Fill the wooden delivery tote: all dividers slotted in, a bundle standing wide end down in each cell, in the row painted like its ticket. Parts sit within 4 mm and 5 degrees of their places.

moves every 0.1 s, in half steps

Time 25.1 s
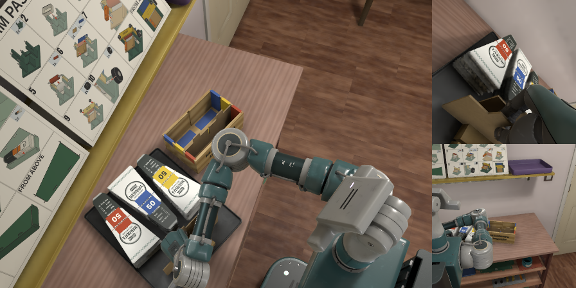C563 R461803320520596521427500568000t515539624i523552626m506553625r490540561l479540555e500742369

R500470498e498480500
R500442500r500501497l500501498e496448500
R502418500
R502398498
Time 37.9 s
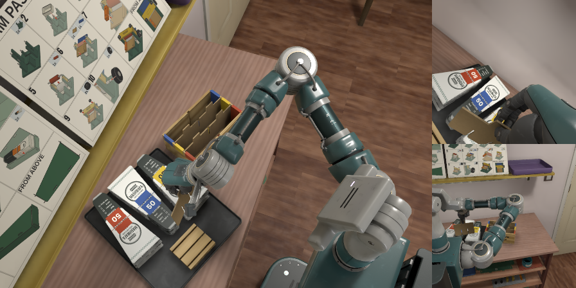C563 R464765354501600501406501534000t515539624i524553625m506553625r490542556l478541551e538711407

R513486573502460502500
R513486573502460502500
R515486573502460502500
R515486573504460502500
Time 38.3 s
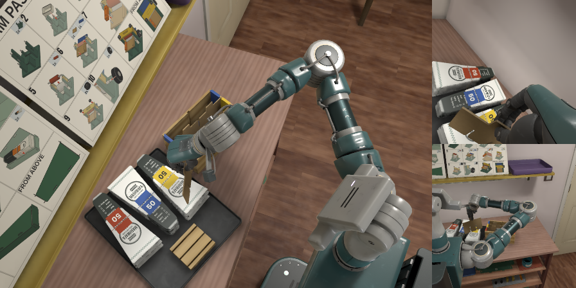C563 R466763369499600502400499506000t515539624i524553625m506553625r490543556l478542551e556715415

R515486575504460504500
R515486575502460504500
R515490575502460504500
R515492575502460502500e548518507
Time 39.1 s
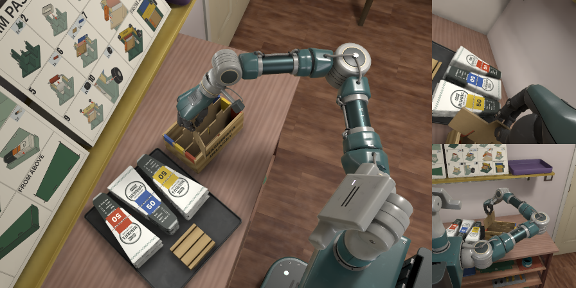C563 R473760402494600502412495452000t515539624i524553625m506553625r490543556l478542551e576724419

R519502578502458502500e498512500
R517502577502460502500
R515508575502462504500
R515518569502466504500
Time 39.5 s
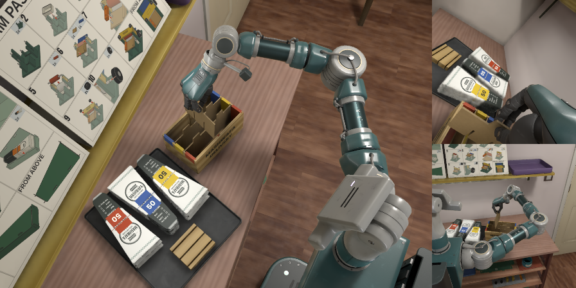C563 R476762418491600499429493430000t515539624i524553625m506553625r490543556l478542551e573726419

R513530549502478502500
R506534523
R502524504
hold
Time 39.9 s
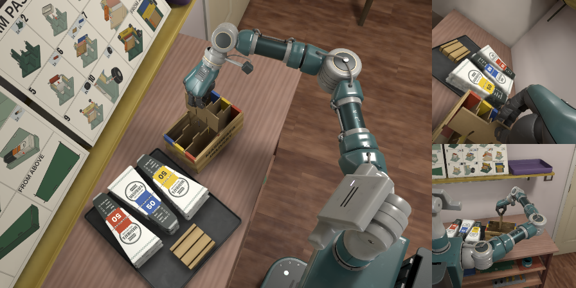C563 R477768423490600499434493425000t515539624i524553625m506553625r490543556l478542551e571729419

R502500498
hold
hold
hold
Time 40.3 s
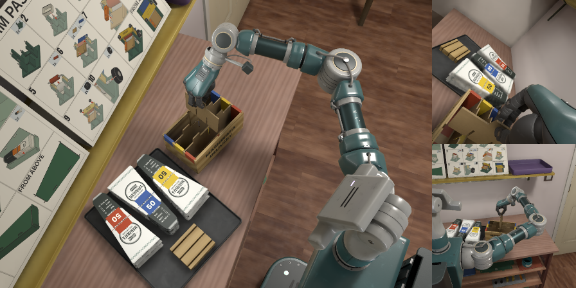C563 R477768423491600500434493425000t515539624i524553625m506553625r490543556l478542551e572729419

R500504496498498498500
R502512496498498496500
R500516496498498496500
R500514496
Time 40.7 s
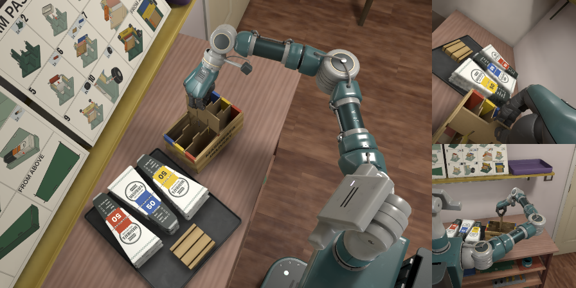C563 R477770423493600498434494425000t515539624i524553625m506553625r490543556l478542551e570730419

R500512496
R502514496
R502514496500500500500
R502514496
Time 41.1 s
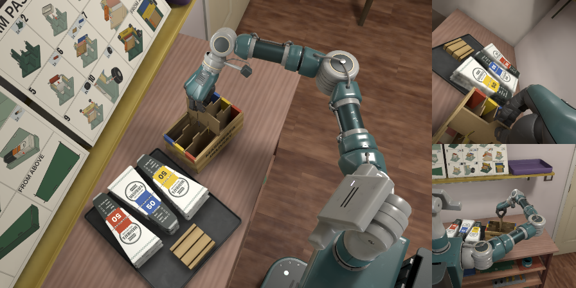C563 R477773423493600498435494425000t515539624i524553625m506553625r490543556l478542551e570731419

R498512498498500498500
R498512500
R496510502496500496500
R498510502496500496500e484500501
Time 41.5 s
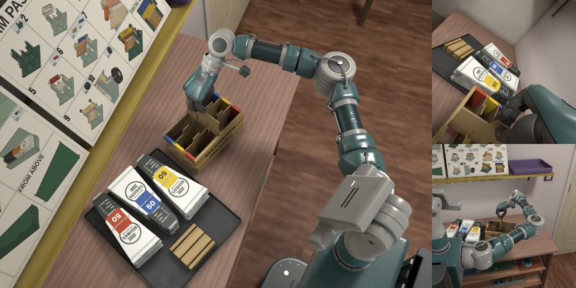C563 R476775424495600496434493425000t515539624i524553625m506553625r490543556l478542551e569732419

R498508500e488498499
R500506498i498494497m500495498
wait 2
Rt503520492i498490496m499491496r500500501l500500501
Rt504530485i497485493m499486492
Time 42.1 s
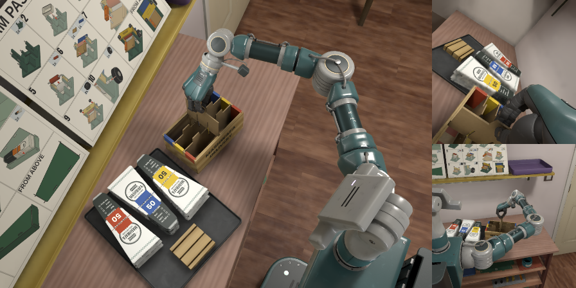C563 R476776424495600495434493425000t515540624i523553625m506553625r490543556l478542551e568732419

Rt505532484i496484493m499485492
Ri496484492r500500499l501500500
Rm502485492
Rm501485491
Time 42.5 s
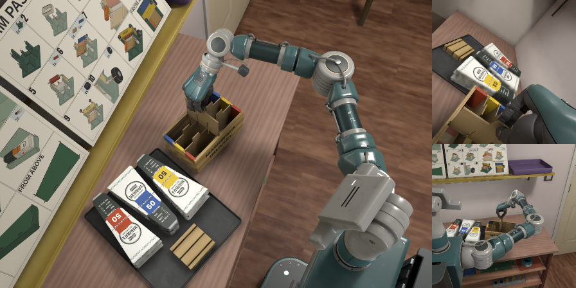C563 R476776424495600495434493425000t513540623i518552624m504552625r490543556l478542551e568732419

R502504496
R500514496500500498500
R500526498498500496500
R498534500
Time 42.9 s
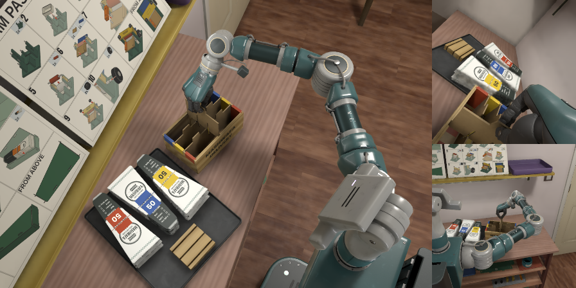C563 R476778424496600495434494425000t514540624i517552624m506552625r490543556l478542551e567732419

R500538500498500496500
R500544500
R500548498
R502552498500502498500t505531484l500500499
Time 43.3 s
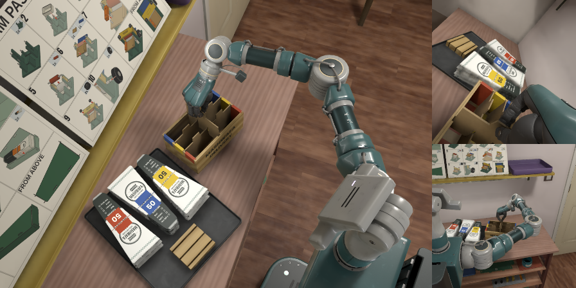C563 R476785424498600494434494425000t514540624i517552624m506552625r490543556l478542551e565736419

R502552498
R502552498e492512499
R502548498e490512499
R502540498
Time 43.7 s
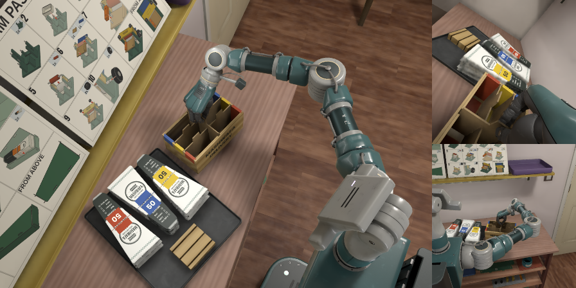C563 R476795424499600493434494425000t514540624i517552624m506552625r490543556l478542550e564738418

R502530498
R502518498
Rt504531484
hold
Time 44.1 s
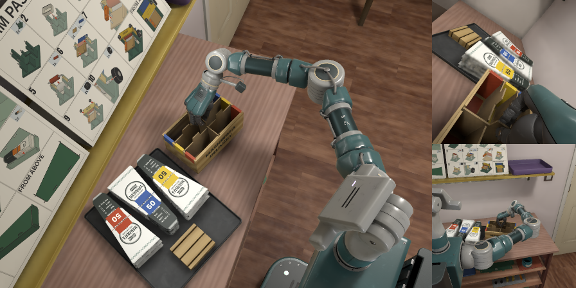C563 R476798424498600493434494425000t514540623i517552624m506552625r490543556l478542550e564739418

hold
R500502498
R500498496500500500500
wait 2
Rt502524489m499488493
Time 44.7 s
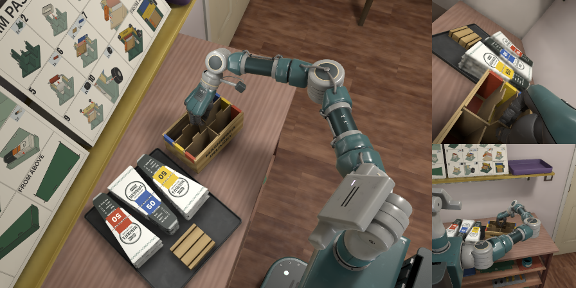C563 R476797424498600493434494425000t513540624i517552624m506552625r490543556l478542550e564739418

R500500496t501509497i502495498m500496498
Rt500499500i500501500m499500500
Ri499502500m499501500
R502502498t500499500i498502500m499502500
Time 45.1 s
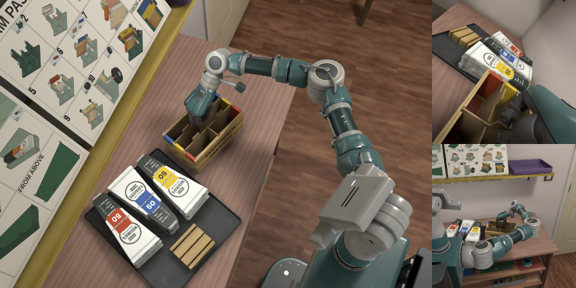C563 R476798424498600493434494425001t513538624i518553624m506554625r490543556l478542550e564739418

Rt500498500i499503500m500502500
Rt501494500i500507501m500507500r500499502l500499502
R500494498t501488500i501513501m501512500r500499504l500499503
R500474496t501485500i503517501m500516500r500497505l501498506
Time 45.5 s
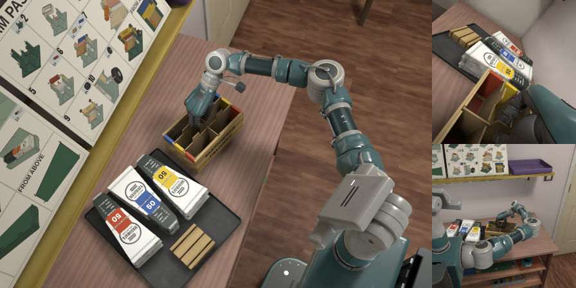C563 R476797424498600493434494425019t514529624i518562625m506564625r490542559l478541553e564739418

R496452494t501483500i502519500m500518500r500499506l500500504
R479438480506500506500t501482500i502521500m500518500l500500502
R459440463513498511500t501482500i504521500m500518500r500500504l500500502
R434468443519498517500t500486500i504514500m500513500e482486497
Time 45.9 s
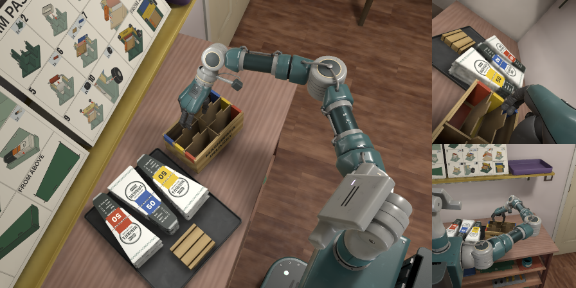C563 R470786420493600499435495425064t515508624i522588625m506586625r490540564l478540557e564736418

R419504432523498522500t500492500i503506500r500500502e466496496
R411526427525498522500l500500502
R409530427524500524500
R409526427524500526500
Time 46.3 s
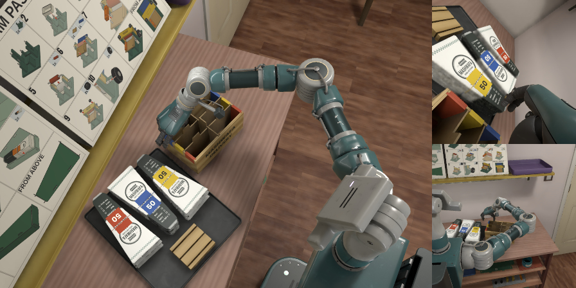C563 R453790408480597513436497424073t515502624i524591625m506591625r490541566l478540559e556736417

R413530428524498524500l501499501e441504482
R417534430524498524500
R424540436523498522500
R445546452515498515500
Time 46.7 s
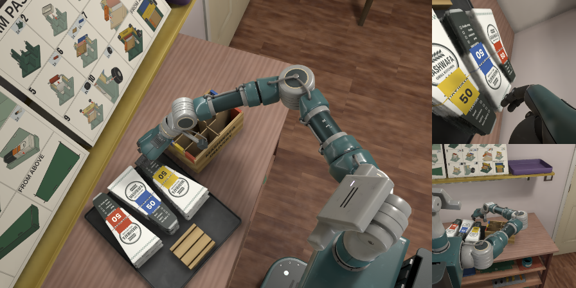C563 R433798394464588530437500422074t515502624i524591625m506591625r490541566l479539560e544737413

R468538472
R487524489
hold
hold
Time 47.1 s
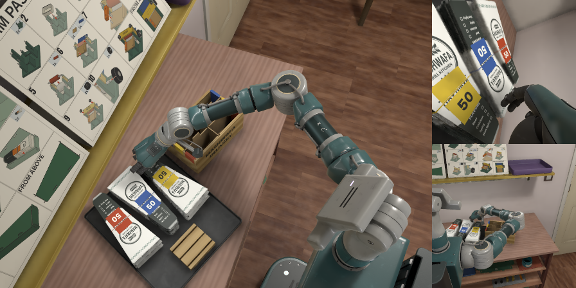C563 R430802392462587531437500422074t515502624i524591625m506591625r490541566l479539560e540740411

hold
R506510500502502500500
R512520505
R512524505
R506516500502500502500
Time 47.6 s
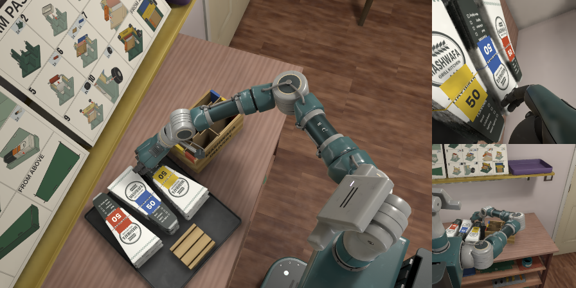C563 R432805394463587532436501423074t515502624i524591625m506591625r490541566l479539560e541741411

R500514498
R500514496
R502514498
R504512500
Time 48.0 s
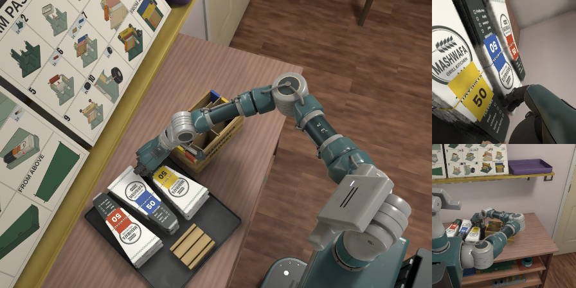C563 R432808394462587532436501423074t515502624i524591625m506591625r490541566l479539560e541743411

R504508500
hold
hold
hold
R502500496500502500500t500506500i500494500m500495500
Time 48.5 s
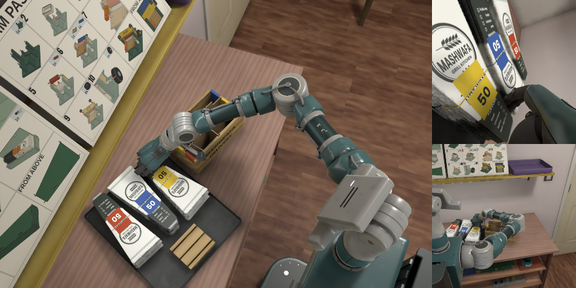C563 R432810394462587532436501423074t515502624i524591625m506591625r490541566l479539560e541744411

R500502496
R500506498500504500500t500506500i500499500m500495500
R502508498500504500500t500505500i500502500m500495500
R502508496500506500500t500505500m500495500e492498497
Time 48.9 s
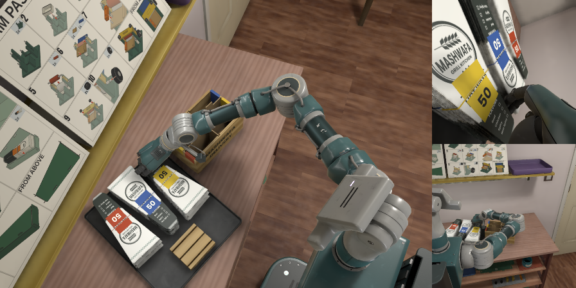C563 R432811394463587533435501424063t515509624i524588625m506585625r490541566l479539560e541744410

R502508496t500505500m501500500e492498497
R500506496500504500500t500504500m500501500
R502504496500504500500t500504500
R500500496t500504500
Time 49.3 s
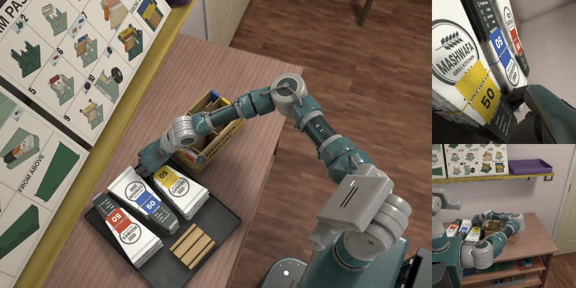C563 R432812394464587534432500427057t515514624i524589625m506584625r490541566l479539560e540743410

hold
Rt500503500
Rt500503500
hold
Rt500502500
Rt500502500
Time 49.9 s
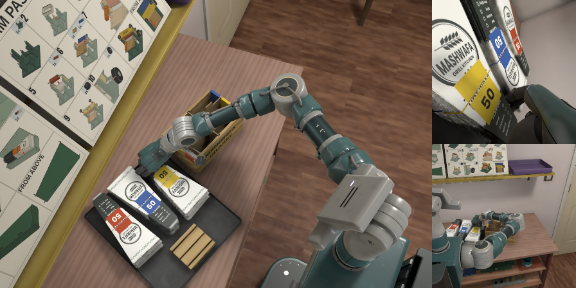C563 R432813394464587534432500427052t515520624i524589625m506585625r490541566l479539560e540743410

Rt500502500
Rt500502500
Rt500499500i500498500m500499500
Rt500504499i500496500m500497499r500500499l500500498
Rt500507499i499495500m500495499r500500497
Rl501500497
Ri500497500m500495500r500500497
Rt500506499i500497500m500494500r500500497l501501497
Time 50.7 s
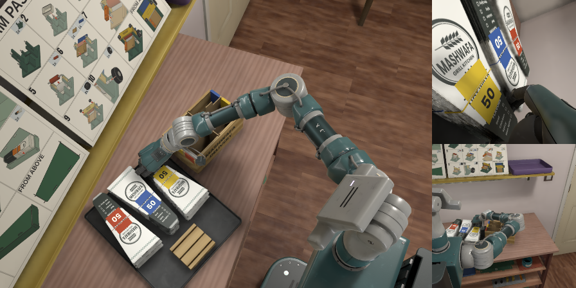C563 R432813394464587534432500427048t515522624i523585625m506583625r490540563l479539557e540743410

R502496496
R500482496t500507499i500497500r500500497l500500498
R500462496r500500497l500500498
R504432494
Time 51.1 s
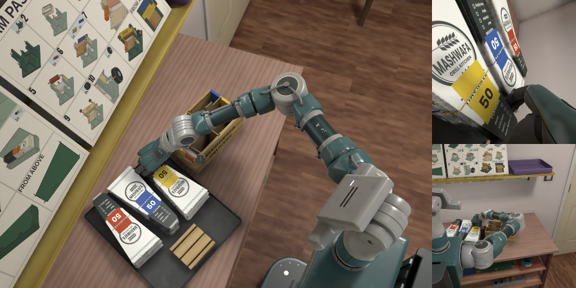C563 R432811394464587534432500427047t515521624i524585625m506583625r491540560l479539554e540741411

R511408489
R519392481502502500500r499501498l500501498e523442514
R530388470e525436512
R541394459
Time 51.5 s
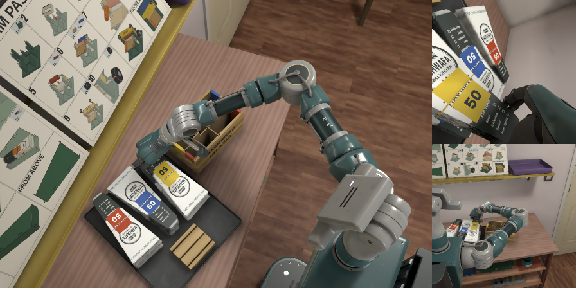C563 R435789391464586535431501427047t515521624i524584625m506582625r490541557l479540552e545731413

R552400450500500500500
R560414442t500508499i500497500r500502499l500501499
R569424437
R573442429500500500500e538468507
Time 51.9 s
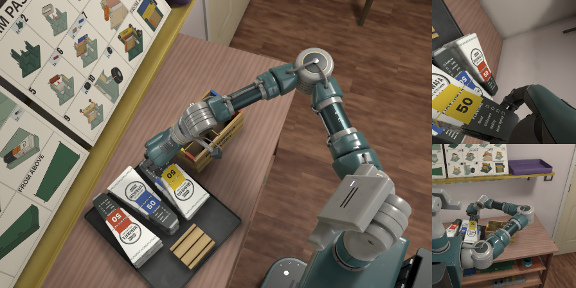C563 R447771380463586535431500427046t516522624i524584625m506582625r490543556l478541551e554722416

R573454429
R562472440
R545484455
R524494476
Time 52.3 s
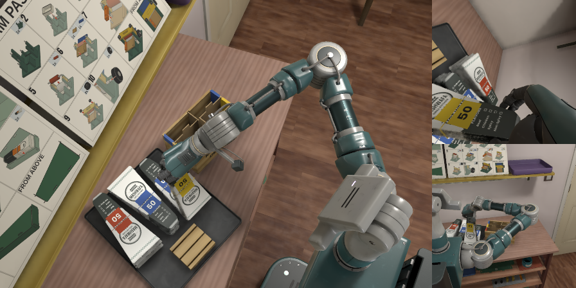C563 R459764369462586535431500427046t515522624i524584625m506582625r490543556l478542551e559718416

R509498489
hold
hold
R502488496502500500500t501510498i500496500m500494499
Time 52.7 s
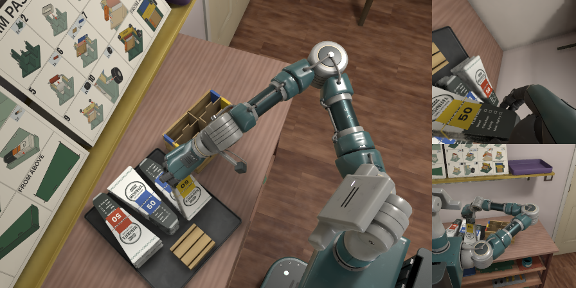C563 R461764368463586535431500427046t515522624i524584625m506582625r490543556l478542551e560718417

R504472496t502512498i500495500m500493499
R506452500504498504500t501512497
R511436509504498506500t500513497i499494500m500492499
R519424521506500506500e536474501
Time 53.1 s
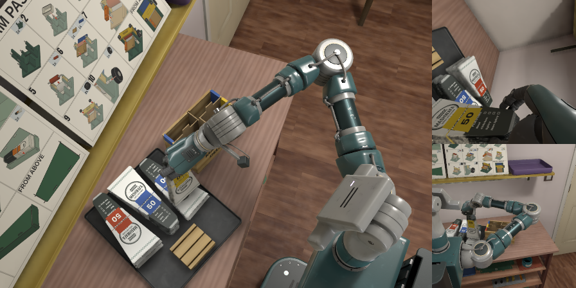C563 R462754369460584537432500427045t516523624i524584626m506581625r490543556l478542551e562716417

R526416534507500509500e548476501
R530422552509498509500e560490504
R535434571509498511500e574506507
R538454587509500511500
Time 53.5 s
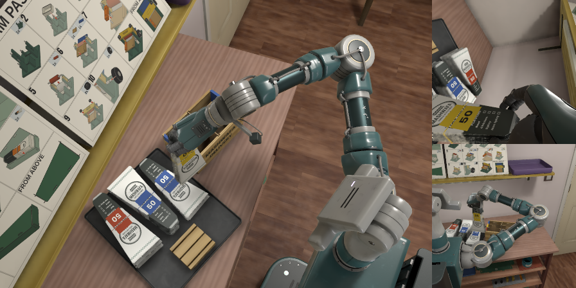C563 R468739381454579541433500426045t516523624i523583626m506581626r490543556l478542551e574713417

R541470595509500511500
R543484601511498511500
R545492603511498513500
R545500605509498513500
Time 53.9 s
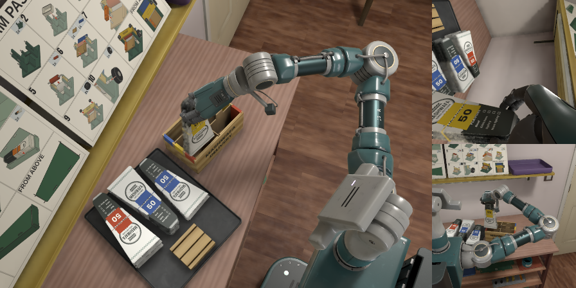C563 R477737403448572546433499425045t516523624i523583626m506581626r490543556l478542551e591720418

R545502603509500511500
R541502603509500509500
R537502597509500509500
R532502584508500507500
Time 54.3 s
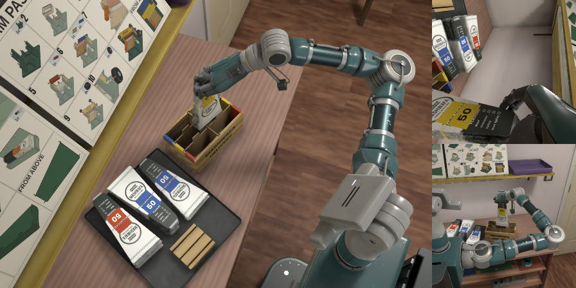C563 R485737424443566550434499425045t516523624i523583626m506581626r490543556l478542551e603726415

R525502570506500504500
R517498549t498512497
R510498533502500502500
R505498514
